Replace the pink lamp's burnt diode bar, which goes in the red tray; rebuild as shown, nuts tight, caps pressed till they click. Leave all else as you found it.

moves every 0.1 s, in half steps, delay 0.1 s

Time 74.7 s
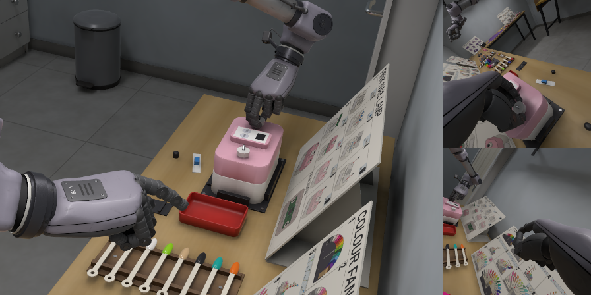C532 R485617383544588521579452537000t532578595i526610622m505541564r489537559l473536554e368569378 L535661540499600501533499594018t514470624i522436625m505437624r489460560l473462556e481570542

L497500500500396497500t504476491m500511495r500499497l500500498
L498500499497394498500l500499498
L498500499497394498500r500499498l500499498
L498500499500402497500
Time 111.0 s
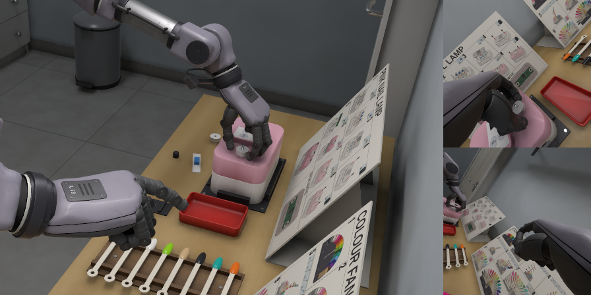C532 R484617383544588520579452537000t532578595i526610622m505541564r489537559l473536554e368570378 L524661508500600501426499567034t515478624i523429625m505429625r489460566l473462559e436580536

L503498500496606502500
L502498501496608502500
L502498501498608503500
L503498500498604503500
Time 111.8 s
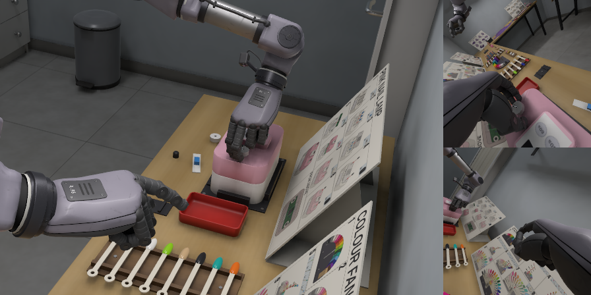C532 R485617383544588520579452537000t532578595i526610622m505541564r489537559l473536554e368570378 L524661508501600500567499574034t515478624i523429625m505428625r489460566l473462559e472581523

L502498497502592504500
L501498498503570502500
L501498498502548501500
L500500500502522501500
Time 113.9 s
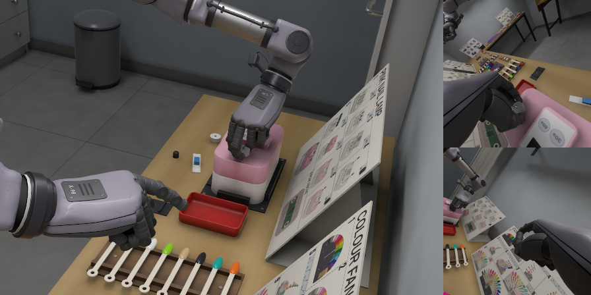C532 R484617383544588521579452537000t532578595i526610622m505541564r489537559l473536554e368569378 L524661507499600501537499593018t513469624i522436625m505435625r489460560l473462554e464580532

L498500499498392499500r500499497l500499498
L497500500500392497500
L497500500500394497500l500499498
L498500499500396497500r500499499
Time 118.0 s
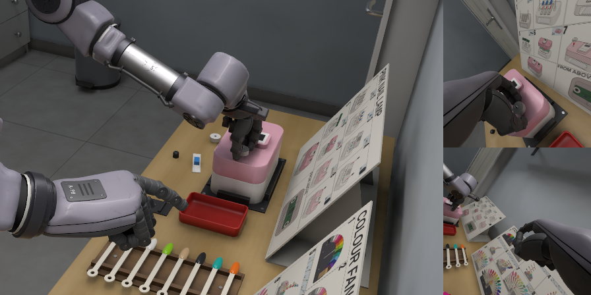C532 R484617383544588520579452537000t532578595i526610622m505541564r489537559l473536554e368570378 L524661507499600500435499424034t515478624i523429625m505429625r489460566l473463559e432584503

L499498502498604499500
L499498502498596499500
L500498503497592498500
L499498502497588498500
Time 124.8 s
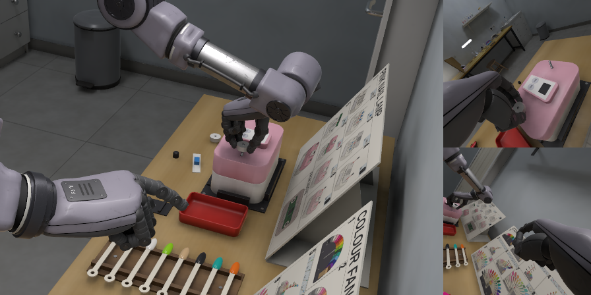C532 R484617383544588520579452537000t532578595i526610622m505541564r489537559l473536554e368570378 L525658507500600501573500432018t515469624i522436625m505436625r488457556l472460551e468583496

hold
hold
L500494500500508500500t503477492i499512496m500511496
L500486500500520500500t502483494i499510497m500508497
L498476499500536500500t502486496i499508498m500507498
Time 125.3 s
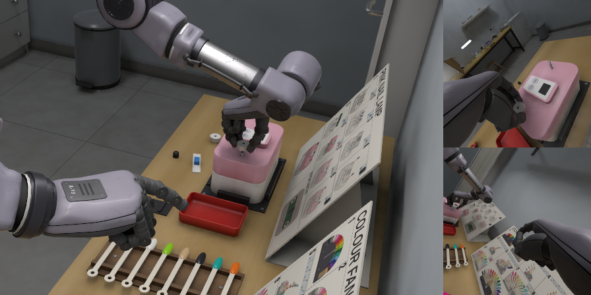C532 R485617383544588520579452537000t532578595i526610622m505541564r489537559l473536554e368570378 L525657507500600500570500429018t515469624i522436625m505436625r488457556l472460551e466583495

L498468499500552500500t501489497i500507498m500505498
L493468503500564500500t501491497i500506498
L483476507500570500500t501492498i500505499m500504499
L465496514500574500500t501493498i500504499m500503499
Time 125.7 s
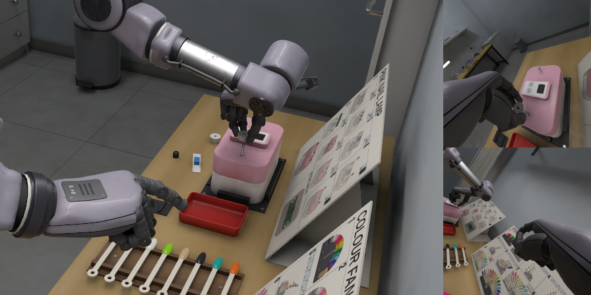C532 R485617383544588520579452537000t532578595i526610622m505541564r489537559l473536554e368570378 L524650508500600500535500406019t515471624i522436625m505436625r488457556l472460551e452585494

L449516523500578500500
L435530529500586500500t501494499i500504499m500503499
L425538532500594497500r500500501l500500501
L425544532500594497500t501494499i500503499m500502499
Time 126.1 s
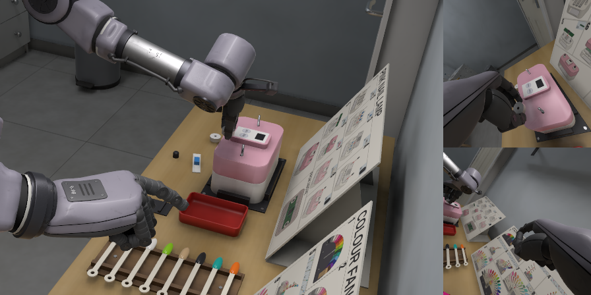C532 R484617383544588521579452537000t532578595i526610622m505541564r489537559l473536554e368570378 L512654513499600500475500403020t515471624i522436625m505436626r488457556l472460551e425583502

L428552532498590499500r500500502
L432564530498586499500
L436572528498582499500l500501501
L439574527498576499500t500495499r500501501
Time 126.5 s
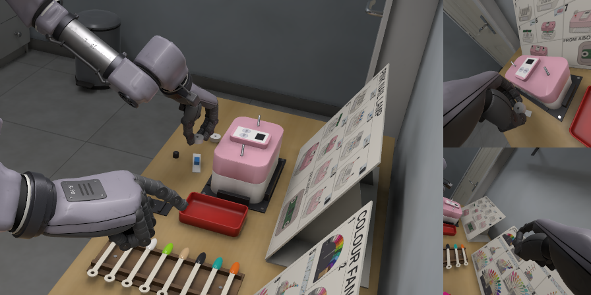C532 R484617383544588521579452537000t532578595i526610622m505541564r489537559l473536554e368570378 L496668520499600502416500445020t515471624i522435625m505436625r488457558l472460552e409576518

L448568524497564498500
L464566516496544499500
L477562508497524500500
L489548505497512500500
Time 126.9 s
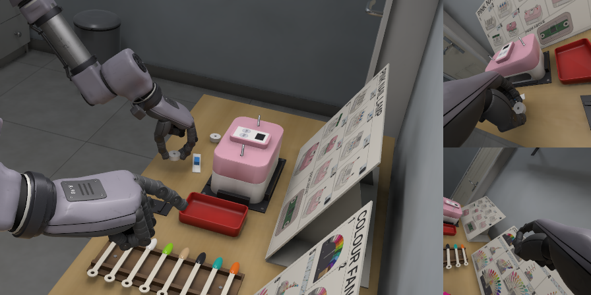C532 R484617383544588520579452537000t532578595i526610622m505541564r489537559l473536554e368570378 L488681523500600501403501476020t514471624i522435625m505436625r488458559l473461553e412574529

L495530504
L498516503
hold
hold
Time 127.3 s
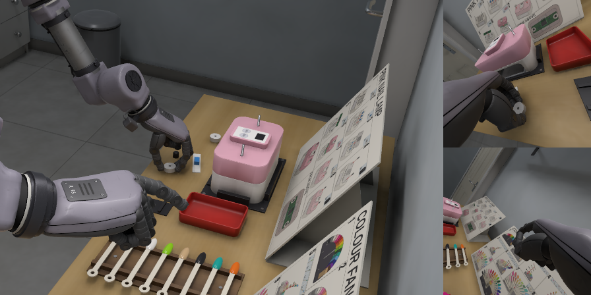C532 R484617383544588520579452537000t532578595i526610622m505541564r489537559l473536554e368570378 L487686523500600501402500479020t514471624i522435625m505436625r488458559l473461553e415575531

hold
L500500500
Lt501496499i500502500
Lt500499500i500501500m500501500
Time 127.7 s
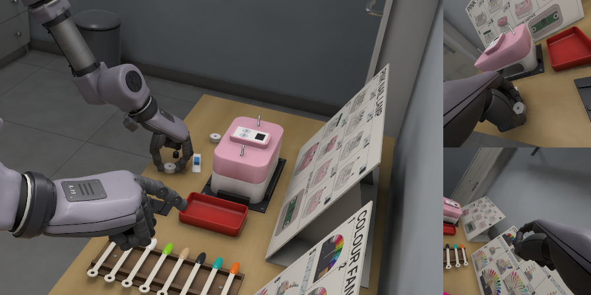C532 R484617383544588520579452537000t532578595i526610622m505541564r489537559l473536554e368570378 L487686523500600500402500479020t514471624i522435625m505436625r488458559l473461553e415575531

Lt500501500i500499500m500499500
hold
Lt500501500i500499500m500499500
Lt500501500i500499500m500499500
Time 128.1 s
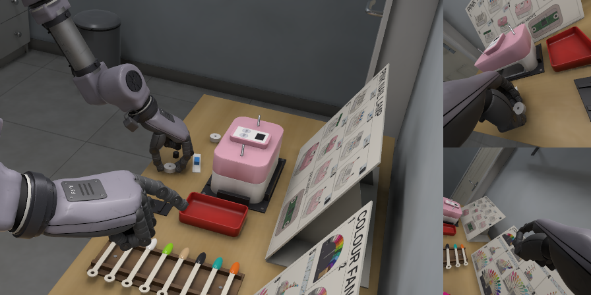C532 R484617383544588520579452537000t532578595i526610622m505541564r489537559l473536554e368570378 L487686523500600500402500479023t514473624i522434625m505434625r488458559l473461553e415575531

Lt500503500i500497500m500497500
Lt500504500i500496500m500496500
Lm500496500r500501503l500501503
Lr500501505l500501504
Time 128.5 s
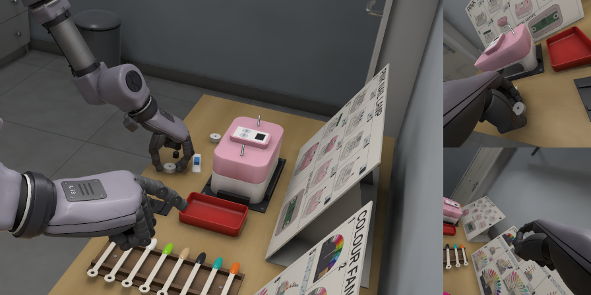C532 R484617383544588520579452537000t532578595i526610622m505541564r489537559l473536554e368570378 L487686523500600500402500479031t514476624i523430625m505430625r488459559l473461554e415575531

L500498500t501500500r500501505l500501505
L500488500r500500504
L500476500l500500502
L498468499r500500502l500500501
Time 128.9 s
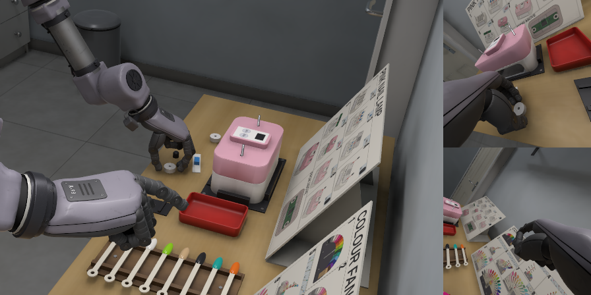C532 R484617383544588520579452537000t532578595i526610622m505541564r489537559l473536554e368570378 L487683524500600500402500479032t515476624i523430625m505429625r489460565l473462558e413574531

L498470499
L500482500
hold
hold
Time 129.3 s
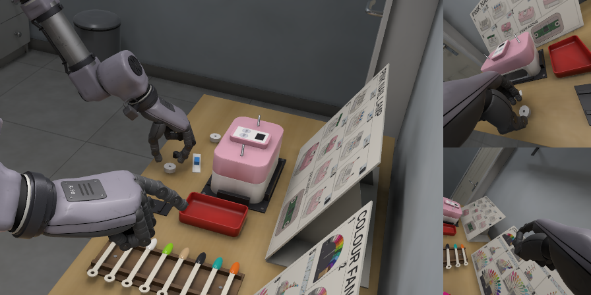C532 R484617383544588520579452537000t532578595i526610622m505541564r489537559l473536554e368570378 L487679523500600500402500479031t515476624i523430625m505429625r489460566l473462559e410573531

hold
B500502500
B500510500
B500525500
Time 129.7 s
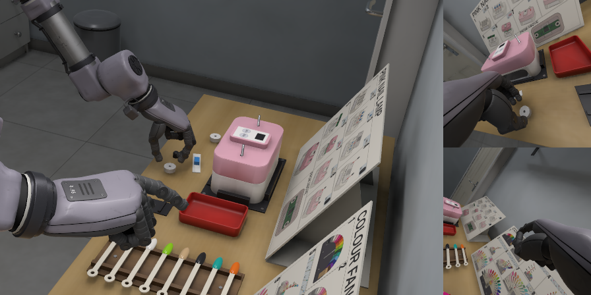C532 R485617385544588520579452537000t532578595i526610622m505541564r489537559l473536554e368570380 L488680525500600500402500479031t515476624i523430625m505429625r489460566l473462559e410573532

B501539500
B501548500
L502498501 B501550500
B501542500
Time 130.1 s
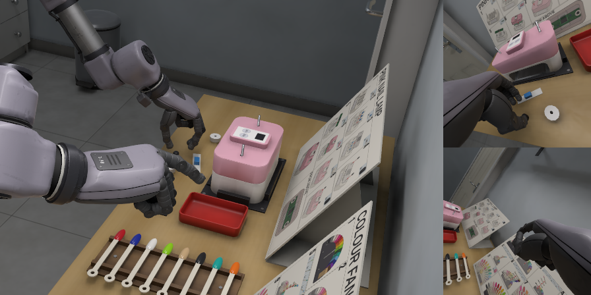C532 R491617403544588521579452537000t532578595i526610622m505541564r489537559l473536554e374570398 L494679544500600501402500479031t515476624i523430625m505429625r489460566l473462559e416573550

B500527500
hold
hold
hold
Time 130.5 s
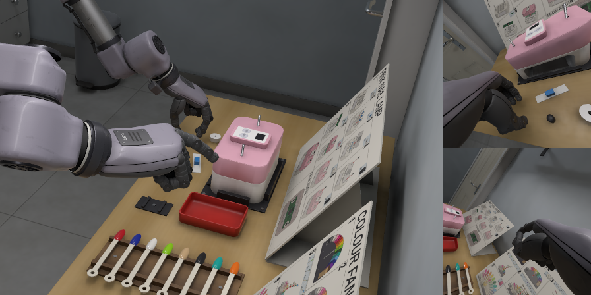C532 R493617409544588520579452537000t532578595i526610622m505541564r489537559l473536554e377570405 L496679550500600500402500479031t515476624i523430625m505429625r489460566l473462559e418573557

hold
hold
hold
L500498500
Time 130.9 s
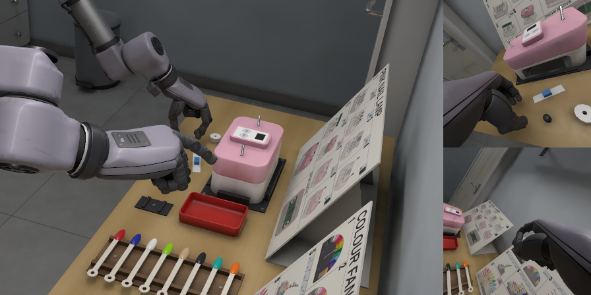C532 R493617408544588520579452537000t532578595i526610622m505541564r489537559l473536554e376570404 L496679549500600500402500479031t515476624i523430625m505429625r489460566l473462559e418573556

L500488500500502500500t500504500i500496500m500497500
L502478497500504500500t500507500i501493500m500493500
L510464493500516500500t500510500i501490500m500491500
L517452487500528500500t500511500i501490500m500490500
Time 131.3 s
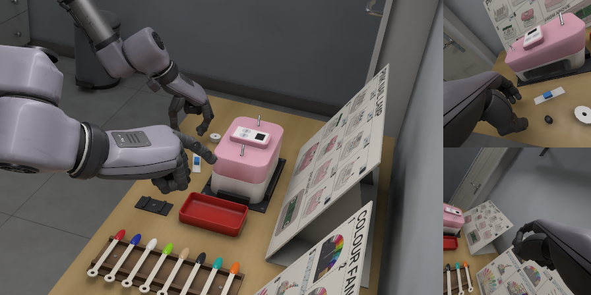C532 R493617409544588520579452537000t532578595i526610622m505541564r489537559l473536554e376570404 L497673548500600500401500487048t515485625i523421626m505421626r489460566l473462559e415571556

L519454487500534500500t500509500i501492500m500492500
L522458484502538501500
L522464484503540500500
L523464482500540500500
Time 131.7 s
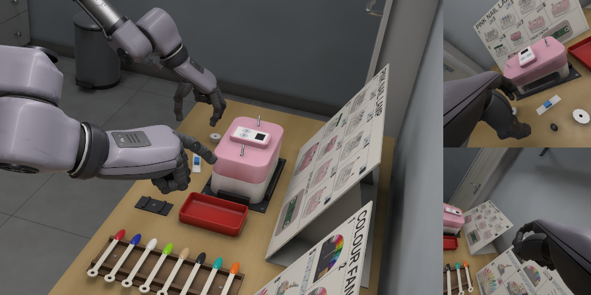C532 R493617409544588520579452537000t532578595i526610622m505541564r489537559l473536554e376570404 L502664545500600500401500515061t515492625i524415626m505415626r489460566l473462559e413570557

L526462481500546500500
L534458473502560501500
L541458468502574501500
L551460460499590502500
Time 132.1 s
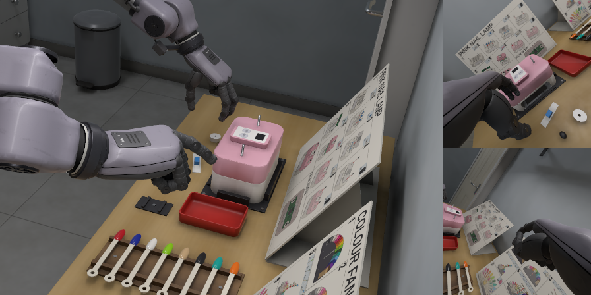C532 R493617409544588520579452537000t532578595i526610622m505541564r489537559l473536554e376570404 L508657540500600501415500552061t515492625i524415625m505415626r489460566l473462559e419569566

L559466456499602502500
L564470452499608502500
L562474456499606502500
L558474460499598502500
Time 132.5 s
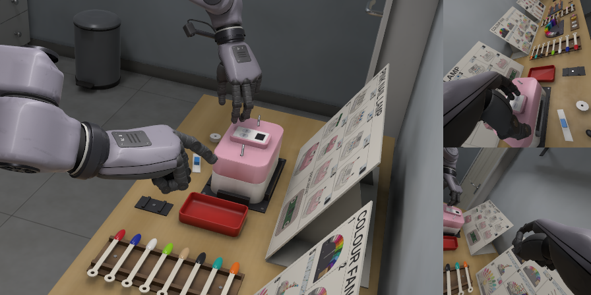C532 R493617409544588520579452537000t532578595i526610622m505541564r489537559l473536554e376570404 L522649529501600501485499599061t515492625i524415625m505415626r489460566l473462559e443575572

L551480467499584504500
L536498474499564504500
L528514481500546503500
L514524491502524501500
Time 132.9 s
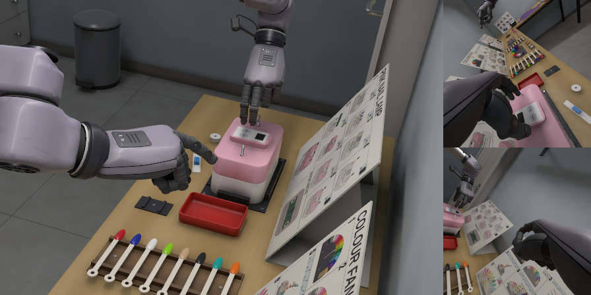C532 R493617409544588520579452537000t532578595i526610622m505541564r489537559l473536554e376570404 L529649524500600500526500597061t515492625i524415625m505415626r489460566l473462559e462581560

L504524498502510501500
L499520502
L502512501
L502506501
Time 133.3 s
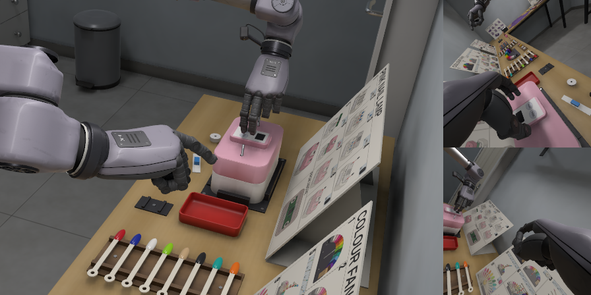C532 R493617409544588520579452537000t532578595i526610622m505541564r489537559l473536554e376570404 L530653523500600500531500595061t515492625i524415625m505415626r489460566l473462559e465582556

L500504500
hold
L500500500
hold
hold
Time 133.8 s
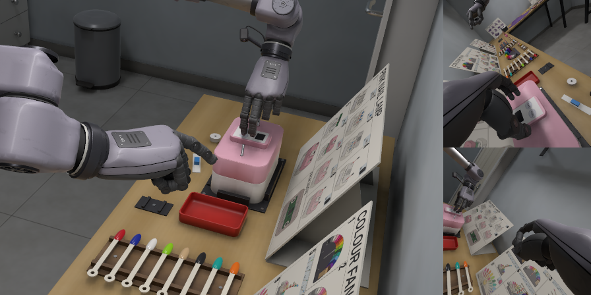C532 R493617409544588520579452537000t532578595i526610622m505541564r489537559l473536554e376570404 L530653523500600500530500595061t515492625i524415625m505415626r489460566l473462559e465582556

hold
hold
hold
L501500498
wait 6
L497508500
L496516502
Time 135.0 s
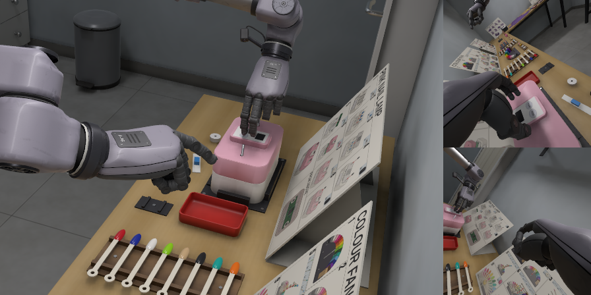C532 R493617409544588520579452537000t532578595i526610622m505541564r489537559l473536554e376570404 L530654523500600500530500595061t515492625i524415625m505415626r489460566l473462559e465582556

L496526502
L499534502500502500500
L500530500
L501520498
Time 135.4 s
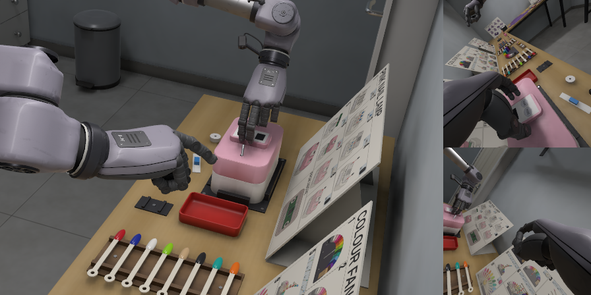C532 R493617409544588520579452537000t532578595i526610622m505541564r489537559l473536554e376570404 L529660524500600500531500595061t515492625i524415625m505415626r489460566l473462559e467583553

hold
hold
hold
Lt500498500i500501500m500502500
Lt500494500i500505500m500505500
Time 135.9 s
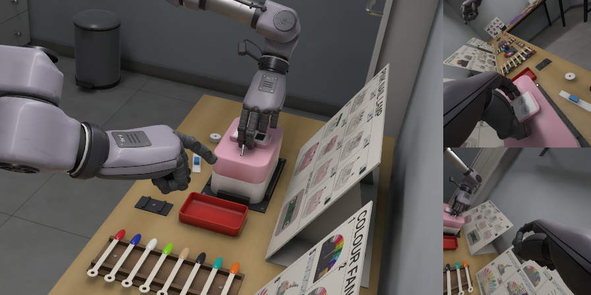C532 R493617409544588520579452537000t532578595i526610622m505541564r489537559l473536554e376570404 L529661523500600500531500595060t515491624i524416625m505416625r489460566l473462559e467583553

Lt500491500i499508500m500509500
Lt500489500i499510500m500511500
Lt500489500i499511500m500511500
Lt500494499i500502499m500503499r500500499
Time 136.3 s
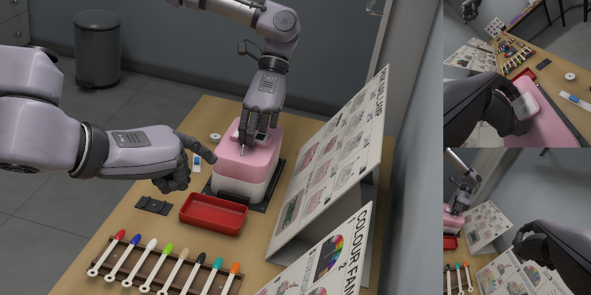C532 R493617409544588520579452537000t532578595i526610622m505541564r489537559l473536554e376570404 L529661523500600500531500595047t515486625i523423626m505423626r489460566l473462559e467583553

Lt502479496i500507498m500507497r500500497l500500498
Lt503466491i499513497m500513495
Lt503465490i499516497m500516495r500500497l500500497
L500490500t503464489i498519496m500519494r500500497
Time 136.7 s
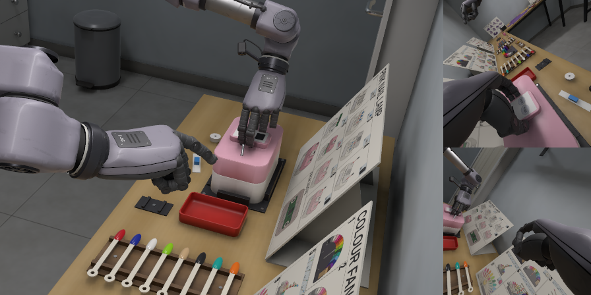C532 R493617409544588520579452537000t532578595i526610622m505541564r489537559l473536554e376570404 L529661523500600500531500595046t515483624i523422625m505422625r489460563l473462556e467583553

L500478500l500500498
L500460500r500500497l500500498
L500444500l500500498
L500434500r500499497l500499498
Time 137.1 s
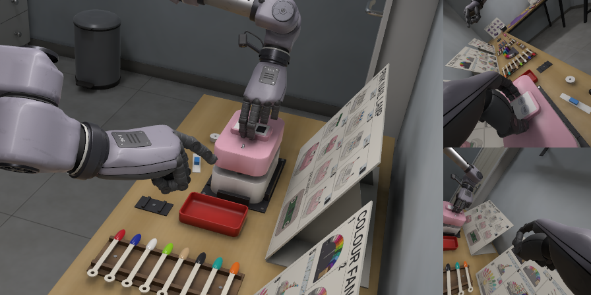C532 R493617409544588520579452537000t532578595i526610622m505541564r489537559l473536554e376570404 L529652524500600501531499595045t515483624i523422625m505422625r489460559l473462554e464582556

L500432500
L501444498
L500462500r500499498l500499498
L500482500
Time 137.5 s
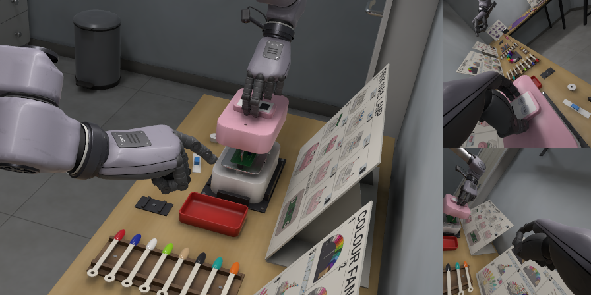C532 R493617409544588520579452537000t532578595i526610622m505541564r489537559l473536554e376570404 L529642523500600501531499595045t515483624i523422625m505422625r488458557l473461552e463580562

hold
hold
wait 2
L500488503500498500500
L503476510500492500500
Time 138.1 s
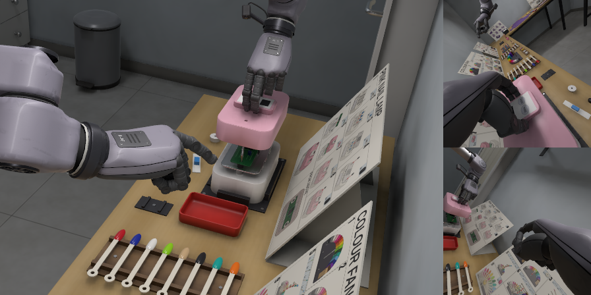C532 R493617409544588520579452537000t532578595i526610622m505541564r489537559l473536554e376570404 L529640524500600500530500595045t515483624i523422625m505422625r488458556l472460551e463580563

L507478527500480500500
L513488547500466500500
L520500571500450500500
L525508592500436500500
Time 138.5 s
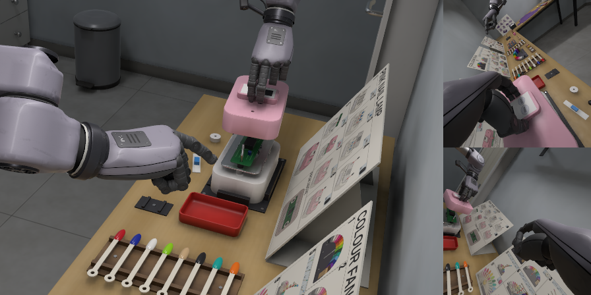C532 R493617409544588521579452537000t532578595i526610622m505541564r489537559l473536554e376569404 L531637531500600501512499599045t515483624i523422625m505422625r488458556l472460551e461573577

L527512606500426500500
L529514607498424499500
L530520605498422499500
L530526603500424500500
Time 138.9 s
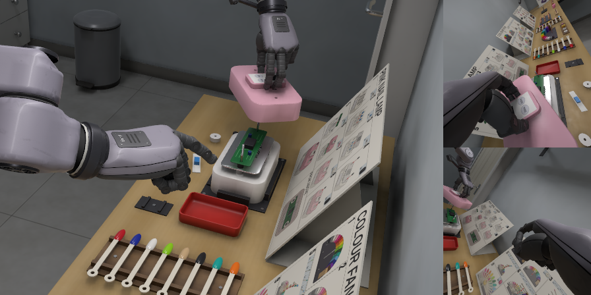C532 R493617409544588521579452537000t532578595i526610622m505541564r489537559l473536554e376569404 L538640553499600500459500591045t515483624i523422625m505422625r488458556l472460551e458558595

L526544600501426498500
L523558591501434498500
L523568588501436498500
L523568581501442498500
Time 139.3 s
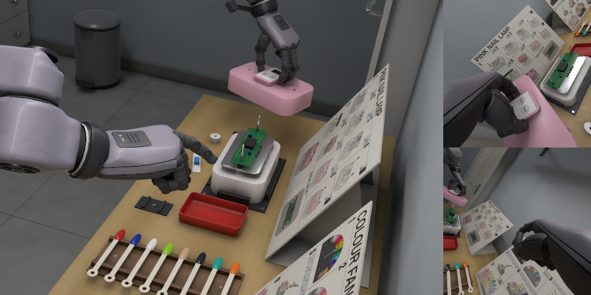C532 R493617409544588520579452537000t532578595i526610622m505541564r489537559l473536554e376570404 L543650573498600499419499558045t515483624i523422625m505422625r488458556l472460551e457560593

L517570566503454500500
L512568545503468500500
L506558522503482500500
L501550508
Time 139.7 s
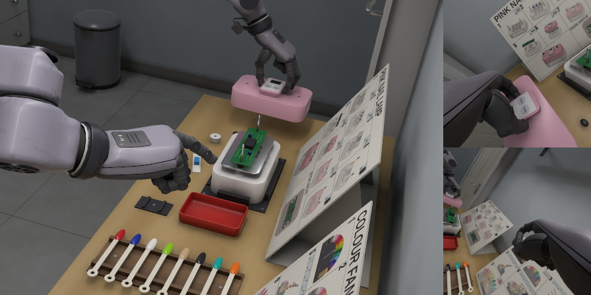C532 R493617409544588520579452537000t532578595i526610622m505541564r489537559l473536554e376570404 L547665586499600498405499530045t515483624i523422625m505422625r488458556l472460551e461568584

L499542502
L500538500t505464489r500499500l500499500
L500534500500500500500
L500526500
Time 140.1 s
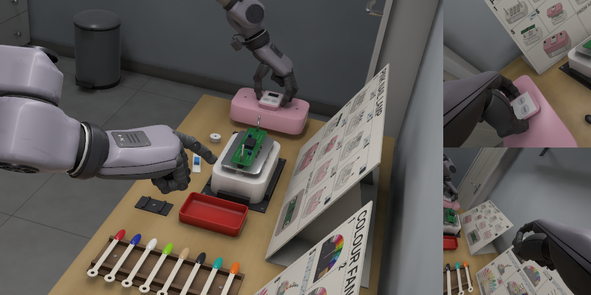C532 R493617409544588520579452537000t532578595i526610622m505541564r489537559l473536554e376570404 L547674586499600499404500530045t515483624i523422625m505422625r488457556l472460551e467571578

L500514500
hold
hold
L500502500t502473493i499515497m500514496
